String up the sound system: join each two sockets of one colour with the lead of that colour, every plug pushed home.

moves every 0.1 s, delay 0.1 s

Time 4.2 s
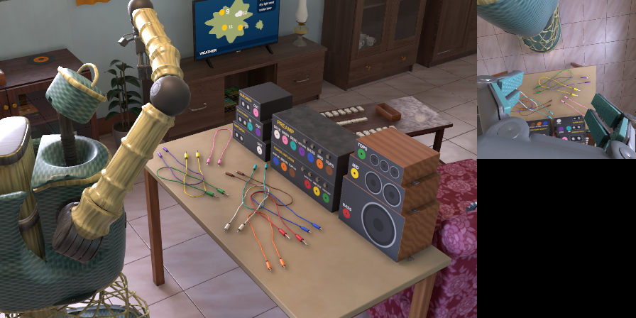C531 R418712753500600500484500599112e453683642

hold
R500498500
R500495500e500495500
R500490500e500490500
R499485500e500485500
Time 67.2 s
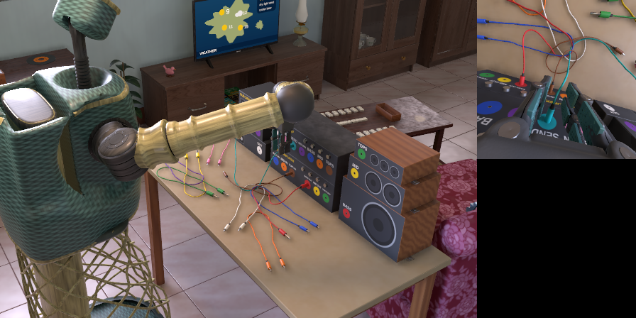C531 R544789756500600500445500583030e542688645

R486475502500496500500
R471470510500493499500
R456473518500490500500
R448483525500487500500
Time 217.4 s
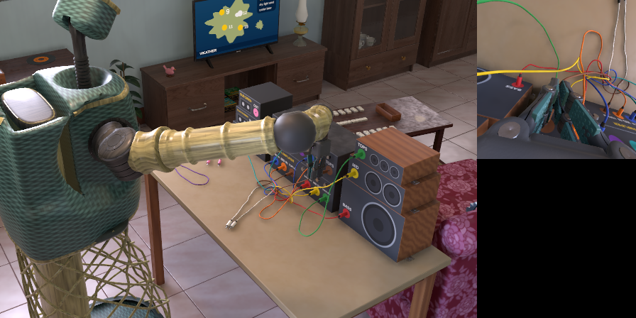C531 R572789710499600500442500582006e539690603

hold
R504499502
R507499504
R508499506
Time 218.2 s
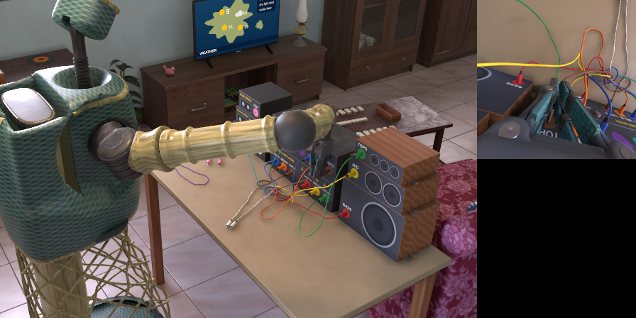C531 R574789711498600499442500582006e540690606

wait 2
R502499501
R499499500501500499518
hold
R499499500
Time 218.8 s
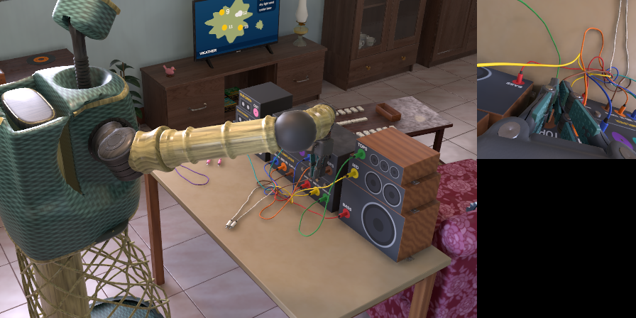C531 R574789711499600499442500582006e540690605

hold
R499498500
R500493501
R501486501
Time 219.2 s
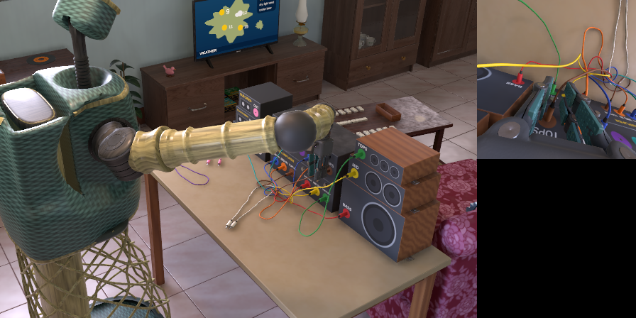C531 R574789711499600500442500582024e540690605

R501479501
R499474501
R498472500
R497473499
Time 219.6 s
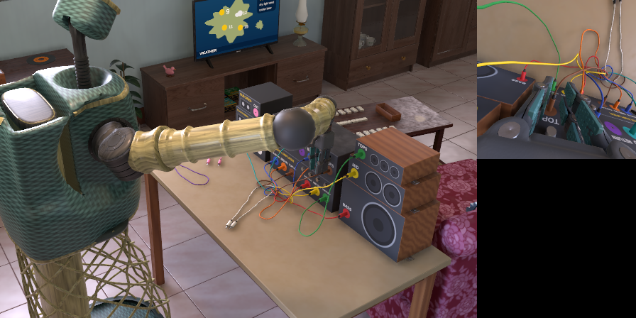C531 R574781712499600500442500582024e538687603

R497482499
R499492499
R500498500
hold
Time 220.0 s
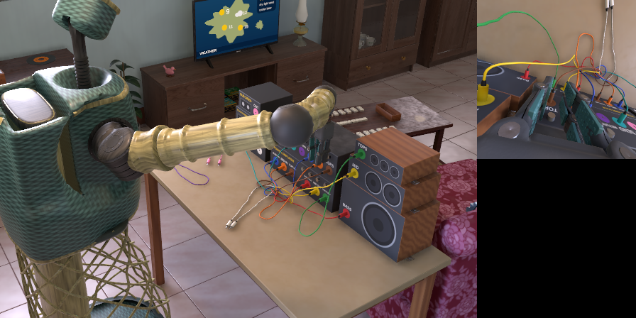C531 R573773711499600500442500582024e537684602

hold
hold
R493498497500503500506
R487496494500506500500
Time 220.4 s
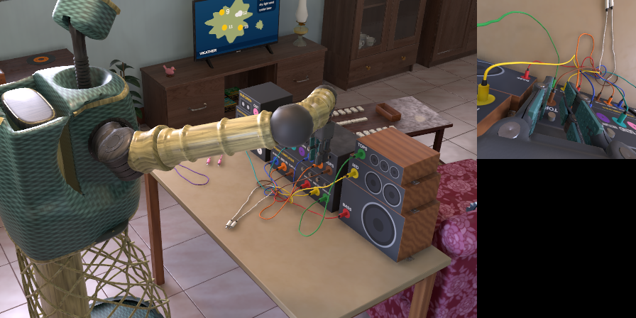C531 R573773711499600500443500582024e537684602

R483495492500507499500
R481495493500509500500
R469498493500518500500
R456503493499529500500
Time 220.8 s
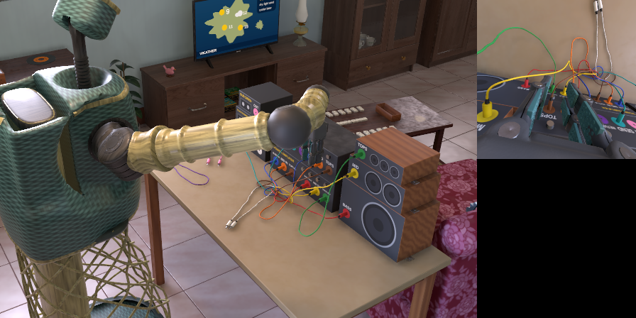C531 R565771708500600500455500589030e535683597

R452508497499535500500
R456513502500536500500
R461517506500536501500
R464518507500536501500
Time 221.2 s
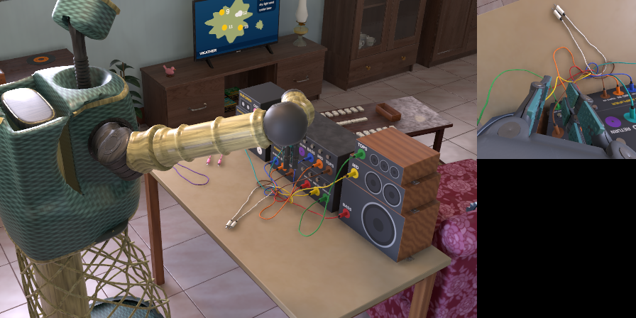C531 R546776707500600500505500600030e532679594

R466519508500537500500
R468520509500537500500
R469522510500536500500
R471523510500536500500
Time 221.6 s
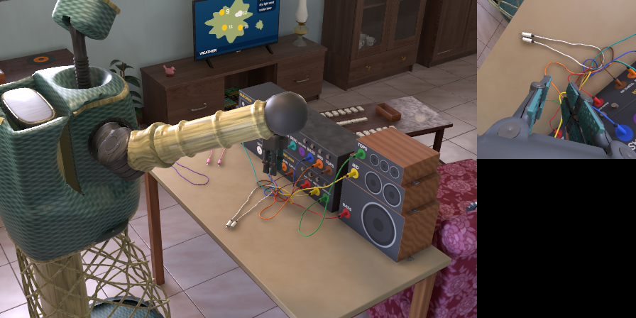C531 R531784710500600500556500583030e533675601

R472524510500537500500
R472526510500537500500e506499528
R473528510501536500500e507504528
R474530510501536500500
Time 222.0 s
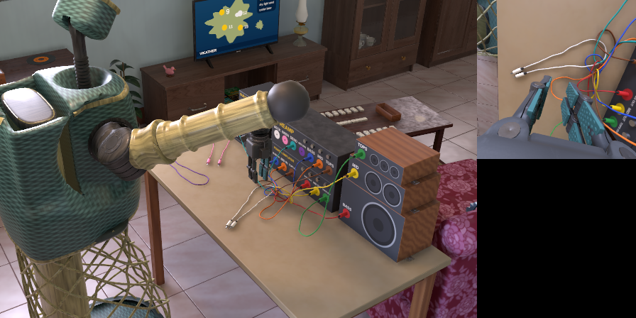C531 R519796714500600500591500541030e535673614

R475534510500536500500
R477538510500536500500
R481541509501534500500
R485541506501529500500
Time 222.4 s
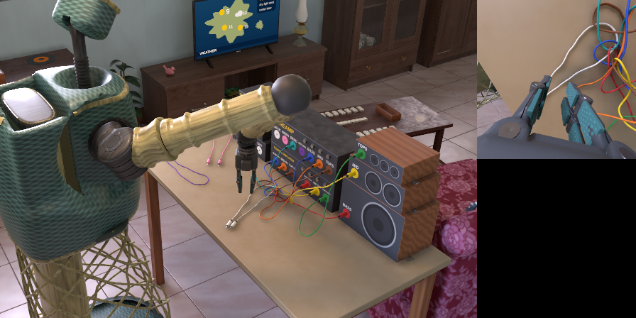C531 R509812719500600500599500488030e538676630

R491535503500521500500
R495527502500512500500
R498514501501505500500
hold
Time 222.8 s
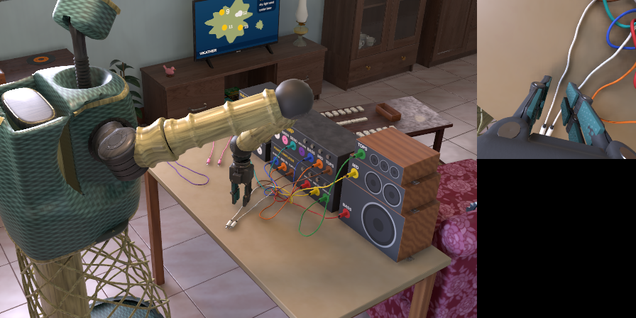C531 R505826720500600500592500462030e541684641

hold
hold
R502504500500500500489
R503507499500500500487
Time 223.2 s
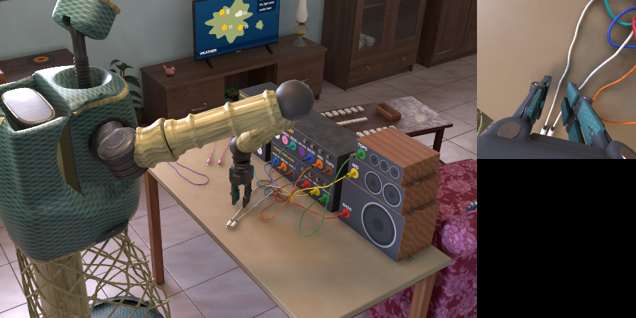C531 R505826720500600501592500462030e541685641

R502507499
R500506500
R499506500
R500506500
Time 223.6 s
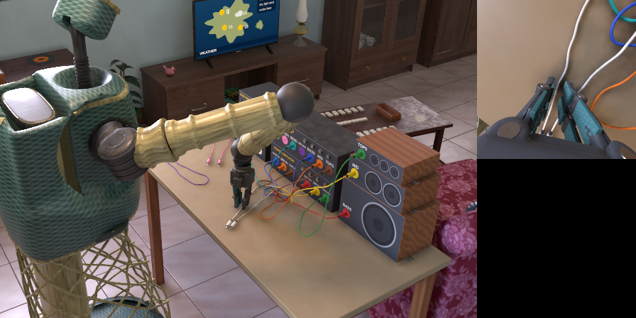C531 R506829720500600500592500462017e542687642

R500505500e502506500
R500504500
hold
hold
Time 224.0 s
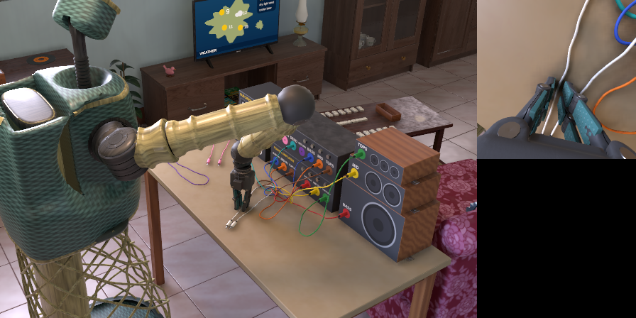C531 R506831720500600501592500462017e543689642

hold
hold
R500501500
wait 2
R500501500500500500492
R500501500500500500492
R500501500500500500486
hold
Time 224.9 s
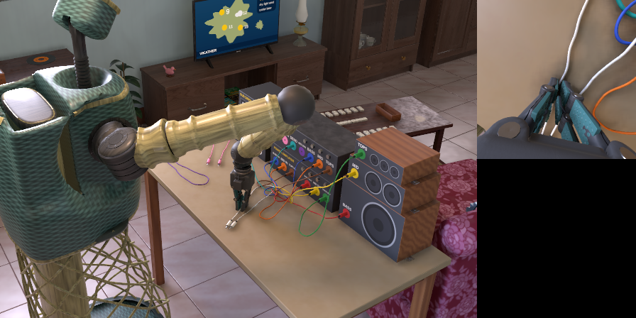C531 R506831719500600501592500462005e543689642

hold
hold
hold
hold
R501495508500499500500
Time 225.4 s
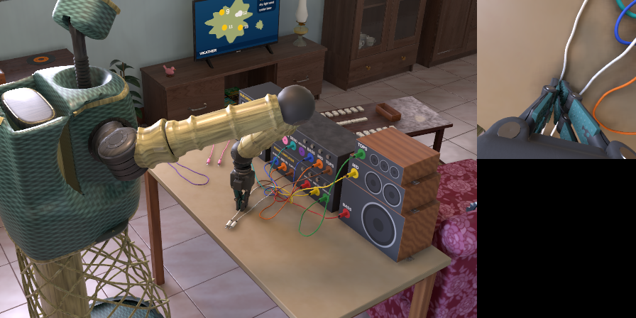C531 R506831719500600501592500461004e543689642

R501490515500497500500
R499489519499490500500
R496491519500481500500
R493494517500476500500
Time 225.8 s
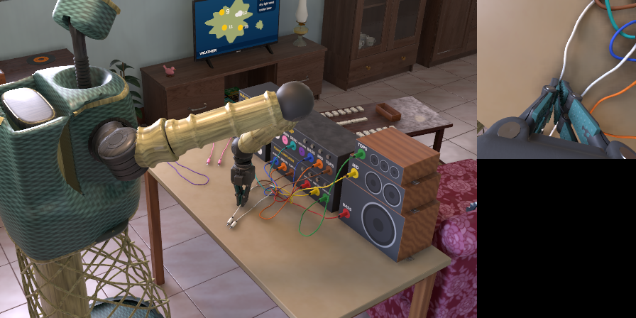C531 R506828725500600500595500468004e542687646

R491496515500475500500
R488498514500475500500
R487499513501475500500
R485501515501476500500
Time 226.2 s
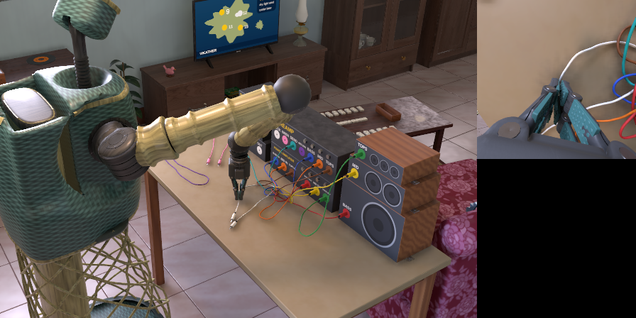C531 R503826731500600500600500505004e540685654

R484502518500478500500
R485505522500487500500
R487507524500496500500
R491508519
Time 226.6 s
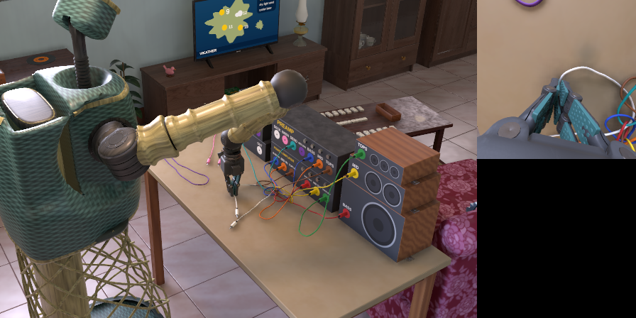C531 R496827739500600500594500534004e539686664

R495507514500500500526
R497503507
R499500503
hold
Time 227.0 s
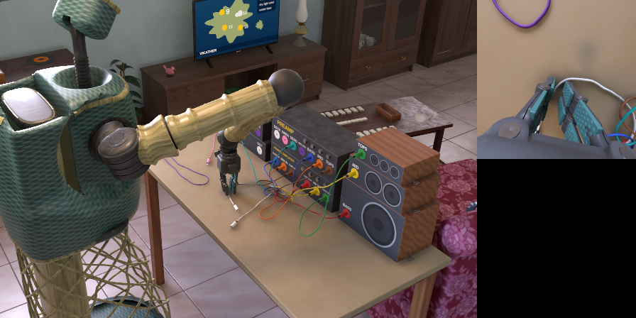C531 R493830745500600500594500535028e537689672

R500499500500500500540
R500494500500500500540
R500488500500500500540
R500480500500500500518
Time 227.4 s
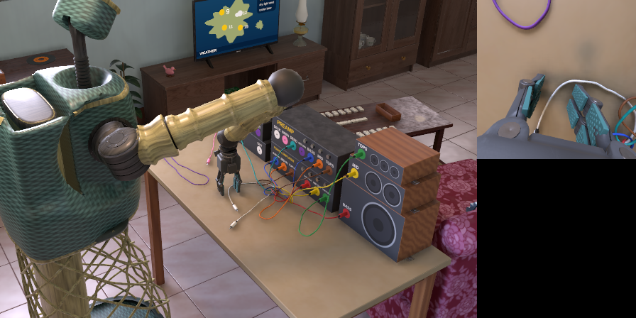C531 R493829746500600500594500535066e537688672

R500476500
R500475500
R499479500
R499487500
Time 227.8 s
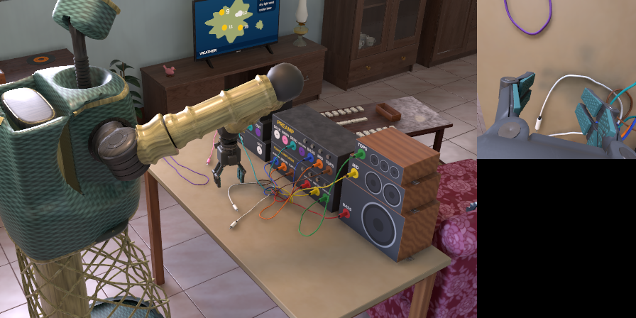C531 R493820746500600500594500535084e536682667

R500496500
hold
hold
R500492494500500500460
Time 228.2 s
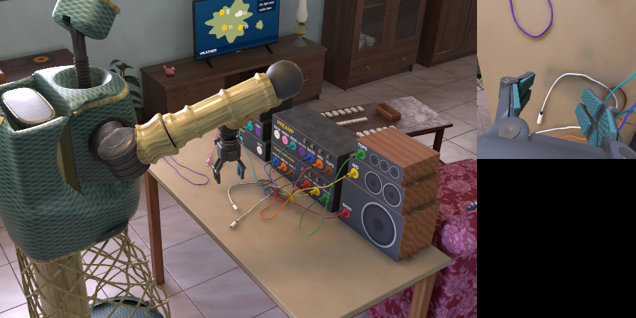C531 R493816745500600500594500535084e536680666

R501486487500500500460
R503494473500499500460e504496472
R504509462500498500462
R504520464499498500500
